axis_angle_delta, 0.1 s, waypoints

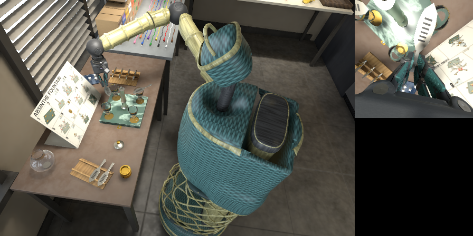R 754 -151 956, 0 1 -100, 64 77 1, 12. Base. Camera 34 593 1869, 19 -59 -78, -92 -39 7

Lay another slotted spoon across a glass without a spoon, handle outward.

position: 2.0 -4.6 0.0; rotation: -0.04 -0.06 1.00 6.5; gripper: 0.8
base: 0.0 0.0 -0.1
